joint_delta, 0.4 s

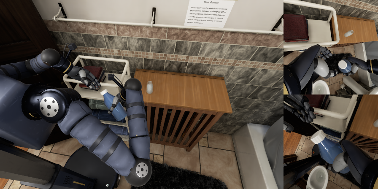R joints -48 54 49 137 98 -93 35, 211 -302 137, -58 52 -63, 78 13 -61, 34, tips 14 20 122, 20 69 123, 5 69 124, -12 77 121, -27 89 109. L joints 62 -2 -68 119 -125 91 -45, 287 -212 229, -44 -72 -54, -78 0 63, 55, tips 15 -11 124, 21 -82 125, 4 -82 125, -12 -83 122, -27 -84 109. Torso joints 831. Camera -136 -538 766, 60 12 -79, 17 -99 -2

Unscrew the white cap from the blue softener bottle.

R505566398511493527536485t504542486i500478494m500489495r500491498l500499500 L576478470458600528539501t500500500i500500500m500500500r500500500l500499500 T499
